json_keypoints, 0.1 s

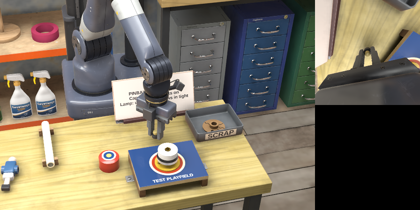R 431 141 33, 0 0 -100, 72 69 0, 21. Camera 1597 -119 1036, -78 18 -60, 21 98 2
{"arm": {"points": [431.6, 140.8, 152.6, 416.5, 126.5, 32.6, 446.4, 155.0, 32.5]}}

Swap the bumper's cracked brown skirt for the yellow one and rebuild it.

{"arm": {"points": [443.8, 141.8, 176.1, 433.1, 128.5, 56.1, 454.2, 154.7, 56.0]}}
